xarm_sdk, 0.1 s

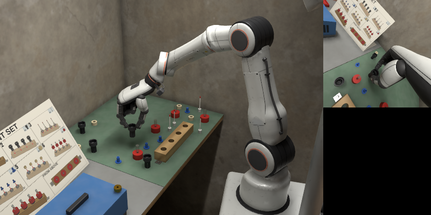R 587 -224 135, 2 -1 -100, 98 19 2, 14, tips 21 42 176, 22 91 178, 9 64 89, -15 60 79, -31 60 72. Base. Camera 115 1012 959, 24 -84 -49, -96 -27 -1
arm.set_servo_cartesian([586.8, -224.0, 134.9, 178.8, 0.9, 101.2])
arm.set_gripper_position(90)
arm.move_thumb(21.4, 41.7, 176.3)
arm.move_index(21.8, 91.3, 177.8)
arm.move_middle(9.4, 63.5, 89.1)
arm.move_ring(-14.5, 60.4, 79.4)
arm.move_little(-31.4, 59.7, 72.2)
base.move(0.0, 0.0, 0.0)

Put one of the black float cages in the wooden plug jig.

arm.set_servo_cartesian([534.0, -223.3, 134.2, 179.8, -0.1, 105.7])
arm.set_gripper_position(0)
arm.move_thumb(22.5, 50.2, 174.5)
arm.move_index(23.0, 83.2, 176.1)
arm.move_middle(9.3, 62.7, 89.6)
arm.move_ring(-14.8, 60.8, 78.9)
arm.move_little(-30.8, 59.7, 72.2)
base.move(0.2, 0.0, 0.0)
